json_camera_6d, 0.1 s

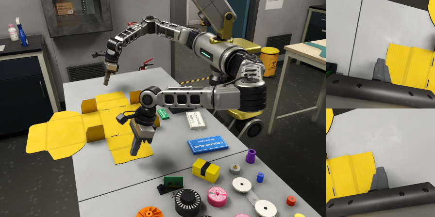R -305 -136 1356, -30 88 38, -34 -47 81, 0. L -100 147 868, -30 87 38, -34 -47 81, 0. Base. Camera 623, -2 -86 -51
{"right": {"position": [-0.305, -0.136, 1.356], "rotation": [-0.890, -0.114, -0.442, -0.345, -0.467, 0.814], "gripper": 0.000}, "left": {"position": [-0.100, 0.147, 0.868], "rotation": [-0.888, -0.117, -0.444, -0.344, -0.472, 0.812], "gripper": 0.000}, "base": [0.000, 0.000, 0.000]}

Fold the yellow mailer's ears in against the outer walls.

{"right": {"position": [-0.305, -0.136, 1.357], "rotation": [-0.891, -0.111, -0.439, -0.343, -0.469, 0.814], "gripper": 0.000}, "left": {"position": [-0.100, 0.148, 0.867], "rotation": [-0.889, -0.114, -0.443, -0.345, -0.470, 0.813], "gripper": 0.000}, "base": [0.000, 0.000, 0.000]}
